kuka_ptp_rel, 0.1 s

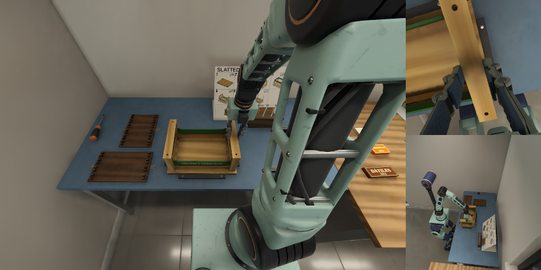R joints -14 14 -16 126 6 42 -6, 401 -1 157, 0 1 -100, 0 -100 -1, 33. Torso joints 368. Base. Head 0 53. Camera -6 135 688, 61 0 -79, 0 -100 0

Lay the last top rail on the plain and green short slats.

PTP_REL {A1 -0.06, A2 -0.01, A3 -0.02, A4 0.02, A5 -0.08, A6 -0.05, A7 0.11}
GRIP(50.0)
